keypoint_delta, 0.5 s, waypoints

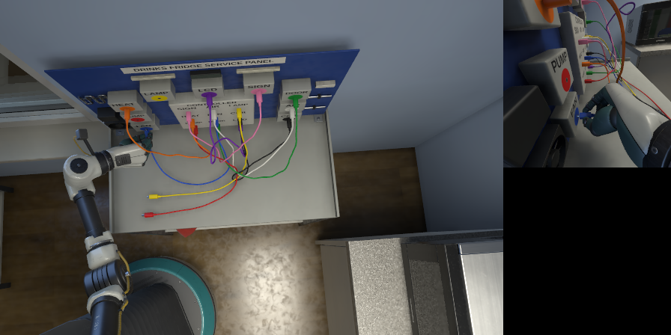R -317 1178 309, 22 70 68, 98 -15 -16, 0, tips 9 39 123, 16 58 126, 6 46 63, -10 43 56, -22 41 51. Base. Camera 1270, 0 98 18, 100 0 0

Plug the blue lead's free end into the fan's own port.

R494500507505500499504500498t510533483i507463480m500500500r500500499l500500500 B500500500
